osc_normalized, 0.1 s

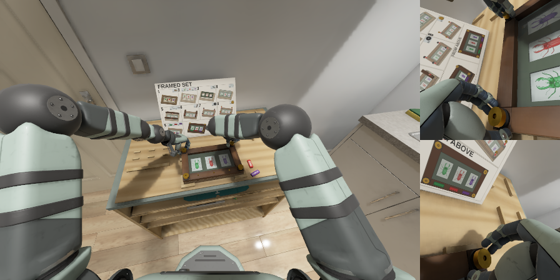R 608 -109 914, -1 0 -100, 76 -65 -1, 33, tips 13 16 104, 20 62 105, 5 62 105, -8 34 55. L 562 131 913, -1 0 -100, -80 61 1, 31, tips 13 -18 104, 20 -62 105, 5 -62 105, -8 -34 55. Base. Head 0 47. Camera 135 1 1449, 68 0 -73, 0 -100 0

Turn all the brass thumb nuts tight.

[0.000, 0.000, 0.000, 0.000, 0.000, 0.000, 0.16, 0.000, 0.000, 0.000, 0.000, 0.000, 0.000, 0.000, 0.000, 0.000, 0.000, 0.000, 0.000, 0.004, 0.002, 0.000, 0.010, -0.002, 0.274, 0.22, 0.000, 0.000, 0.000, 0.000, 0.000, 0.000, 0.000, 0.000, 0.000, 0.000, 0.000, 0.000, 0.000, 0.000, 0.000, 0.000, 0.000]
